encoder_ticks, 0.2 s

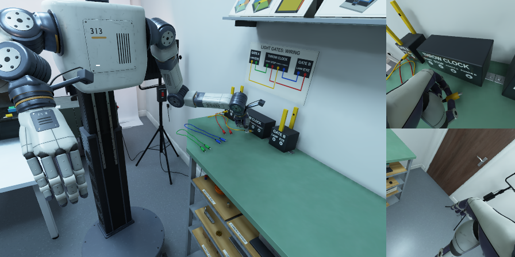R joints 40 65 -42 136 -135 84 -122, 456 -252 261, 0 0 -100, 100 0 0, 96, tips 15 -12 123, 21 106 124, 4 106 125, -13 107 122, -28 104 102. L joints -15 24 27 103 -8 -94 112, 314 595 33, 28 12 -95, 60 -79 8, 1, tips 18 -35 106, 19 -56 107, 7 -45 62, -10 -43 56, -22 -42 51. Torso joints 843. Base. Camera 860 -307 546, -65 61 -45, 67 74 5
2499,2790,1576,3591,517,3009,659,96,15,-12,123,21,106,124,4,106,125,-13,107,122,-28,104,102,1880,2325,2351,3219,1963,975,3317,1,18,-35,106,19,-56,107,7,-45,62,-10,-43,56,-22,-42,51,843,0,0,2048

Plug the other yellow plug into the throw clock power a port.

2498,2790,1576,3591,517,3008,659,96,15,-12,123,21,106,124,4,106,125,-13,107,122,-28,104,102,1959,2297,2378,3172,1920,864,3412,0,19,-46,101,20,-45,101,7,-45,62,-10,-43,56,-22,-42,51,843,0,0,2048
